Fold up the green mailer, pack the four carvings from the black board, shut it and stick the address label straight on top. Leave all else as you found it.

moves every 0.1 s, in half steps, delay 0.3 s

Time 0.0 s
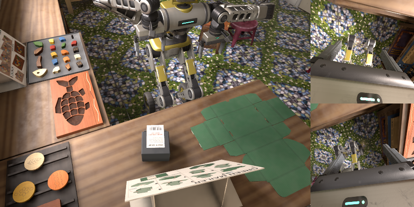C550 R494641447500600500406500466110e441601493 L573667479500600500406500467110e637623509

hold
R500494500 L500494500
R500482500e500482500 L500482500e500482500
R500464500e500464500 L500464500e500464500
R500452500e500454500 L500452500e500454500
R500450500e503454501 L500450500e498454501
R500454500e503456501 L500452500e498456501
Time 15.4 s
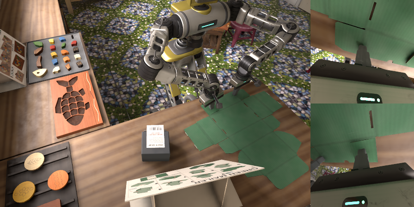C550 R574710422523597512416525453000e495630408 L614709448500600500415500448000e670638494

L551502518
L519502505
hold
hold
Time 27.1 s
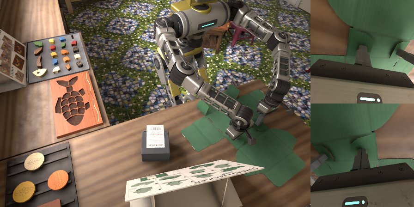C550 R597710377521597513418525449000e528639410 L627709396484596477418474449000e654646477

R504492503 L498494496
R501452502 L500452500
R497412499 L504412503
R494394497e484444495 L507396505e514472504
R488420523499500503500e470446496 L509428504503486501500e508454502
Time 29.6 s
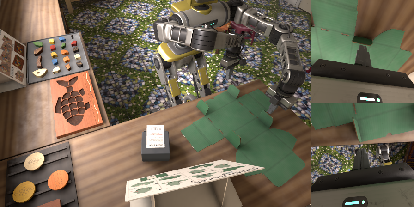C550 R599690458509599485415500447000e545607422 L635690400499600500553500415000e648631471

L500500500500500500540
L500500500500500500540
L500500500500500500540
L500500500500500500540
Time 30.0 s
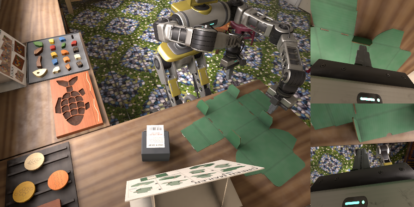C550 R599690458509599485415500447000e546607422 L635690400499600500553500415000e648631471

L500500500500500500532
hold
R502508499 L500510500
R502522499 L500524500
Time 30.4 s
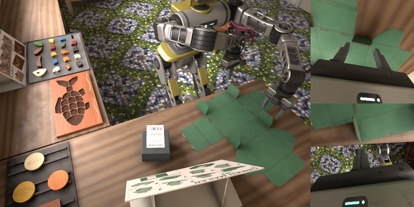C550 R599690458509599485415500447000e545607422 L635690400499600500553500415081e648631471

R504534498 L500536500
R504538498 L498538501
R502538499499502498500 L498538501
R502536499 L500538500499502498500
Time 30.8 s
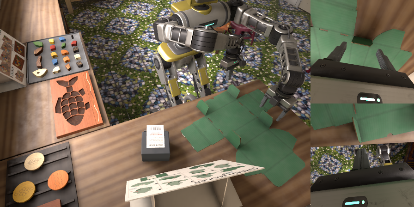C550 R599693458509599485415500447000e546609422 L635692400499600500553500415085e648633471

R503528494 L497530504
R508514486 L492514511500500500500
R512496480495500496500 L488496520
R516478475485500490500 L486482524
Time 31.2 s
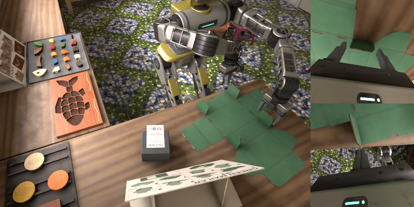C550 R600702457509598485415500448000e549614421 L635701400500600500552500415085e647637471

R519466469476500486500 L481474529
R523466462472500483500e506462519 L477474533
R524472457470502482500 L475480537
R527478453469502481500 L474486540
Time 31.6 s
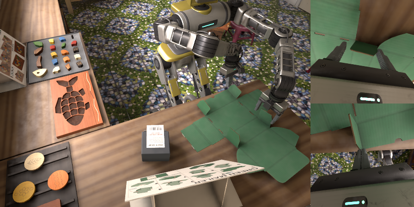C550 R602701455512597481415500448000e549613421 L633700403501600499552498415086e651636473

R527486453470500482500 L473492542
R527492453470500482500 L472498545
R521496463476502486500 L476502536
R511502478 L487508521
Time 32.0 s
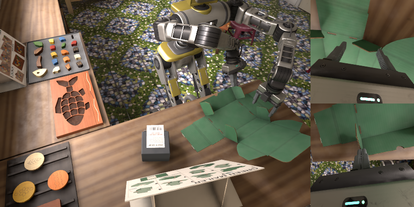C550 R606694447524589462415500448000e550606425 L630694409501600497552497415086e656632477

R505506488496500497500
hold
hold
R506506485494502497500 L503512496506500503465
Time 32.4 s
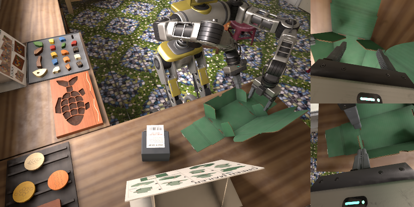C550 R610692441532580449415500448000e553605428 L626692415501600497552497415085e659631480

R511506478487502493500e513500511 L507512492
R518508467480500488500 L497514506
R522510461473500485500e522526506 L486516524
R523516460473500485500e520546496 L480522534
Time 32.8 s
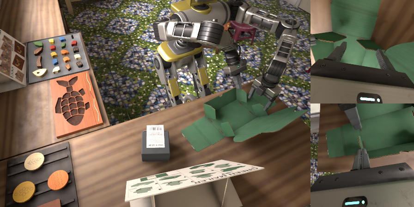C550 R611691441533578447415501448000e553605428 L626691414501600497552497415070e659631480

R519518464477500488500e516550491 L482526533
R510518481487500493500e511536494 L485532527499500498500
R495512491e498518492 L490536519495500496500
R462492485510500506500e455490468 L497534511
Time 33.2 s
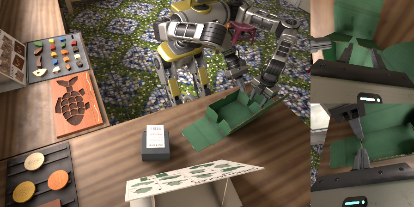C550 R615691433541562434415500448000e557609429 L624692418501600498552498415050e660631481

R428470469518500513500e410458449 L498530505
R412450462521500513500e384438452
R410452461521500513500e374438462
R407464456524500514500e364452473 L498530505
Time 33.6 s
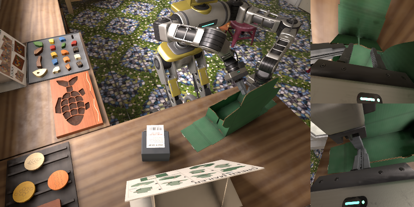C550 R613691430542559431415500448000e554612426 L622694421503600494552493415049e662631483

R403476453528502517500e354464480
R402484451529502520500e352476493
R403486449529500520500
R403488449531500519500e356520504
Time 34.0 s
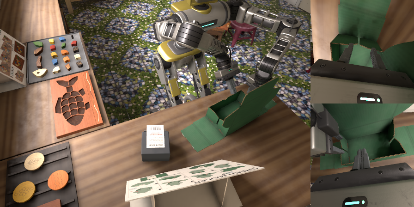C550 R593681421536572441415500447000e527600417 L622694421503600494552493415049e661631483

R403490449530500518500e366546506
R403492449529500520500e385552511 L498530505503500501500
R405494448529500520500e412542519
R414504444529500519500e437542514
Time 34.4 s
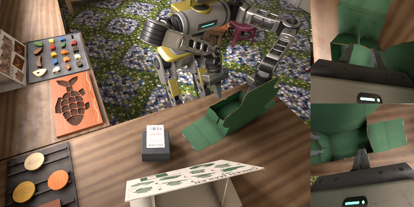C550 R572678411525588459415500448000e495599417 L622694421503600494552493415049e661631483

R426518440523500517500e462542505
R440540433519500514500
R455556427516500512500
R465568424512500509500
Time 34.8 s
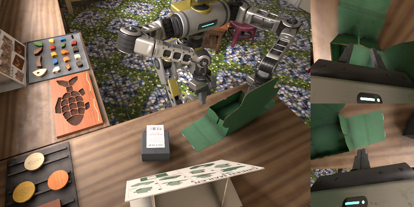C550 R552676400513597480415501448000e474609420 L622694421503600494552493415049e661631483

R469572423511500508500
R470574421511500508500e532540475
R473570426509500509500
R484544454
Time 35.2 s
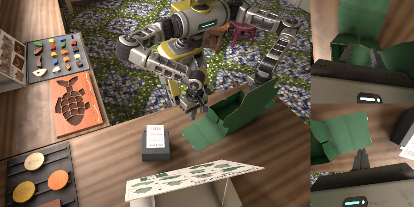C550 R541687385505600493415501448000e474616418 L622694421503600494552493415049e661631483

R498514483
hold
R502502499
hold
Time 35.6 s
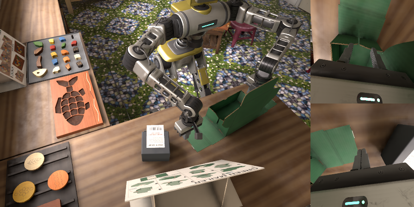C550 R535701371500600500415501448000e481624413 L622694421503600494552493415049e661631483

hold
R503502496
hold
hold
hold
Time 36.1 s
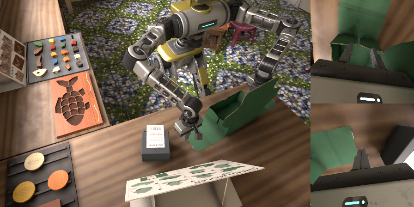C550 R535701371500600499415500448000e481624413 L622694421503600494552493415049e661631483

R504536500503498501500
R506566499
R504560500
R504534500
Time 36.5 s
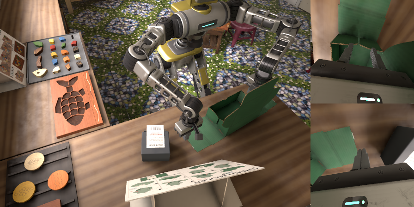C550 R535701370500600499415500448000e481624413 L622694421503600494552493415049e661631483

R512516505
R518504508
R516488509504500495500
R512472505508498486500
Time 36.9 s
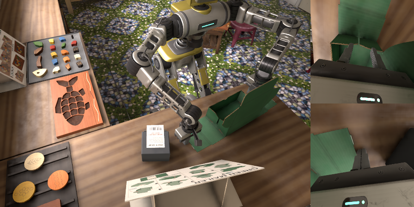C550 R536712371500600500415500447000e484628412 L622694421503600494552493415049e661631483

R516464509522498465500
R520464512534500447500e464518513
R527466515540500437500e470526512
R533468518540500439500
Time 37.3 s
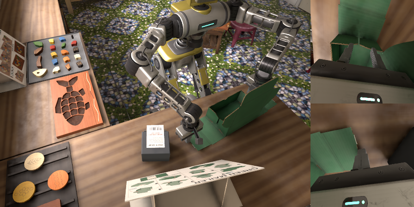C550 R538708372507600504415508447000e483628412 L622694421504600494552493415049e661631483

R541482525525500459500
R548494528512498480500
R548490528507498492500
R536474519504500495500
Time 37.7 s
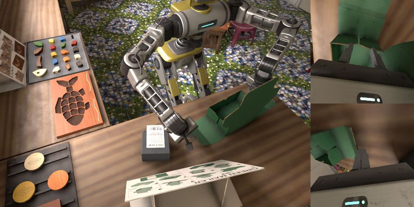C550 R543700375548583529429556457000e476634415 L622694421504600494552493415049e661631483

R528460514503500496500
R529462516
R530466518
R529470516500500500500
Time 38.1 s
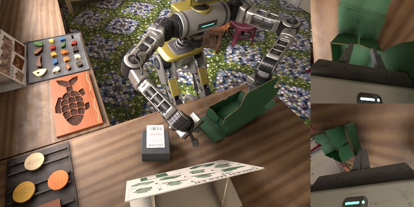C550 R551695380551580532432561458000e477633414 L622694421503600494552493415049e661631483

R519482510
hold
R502502499500500500500
hold
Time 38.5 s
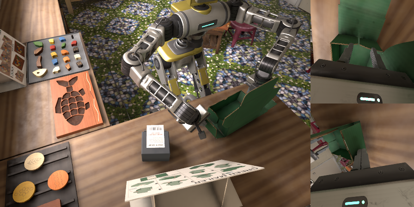C550 R556688383551580532432561458000e477631414 L622694421503600494552493415049e661631483

R504504500503500496540
R518510508513500482540e500516500
R533516518524500464540e505532497
R545512528522500465524
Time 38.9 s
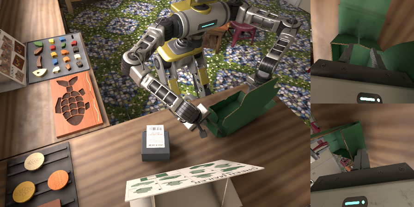C550 R556688383551580532432561458002e477631414 L622694421503600494552493415049e661631483

R551506531514500476500
R551510531506500490500e511526496
R547518527500502500500e511518496
R545518523490508508500
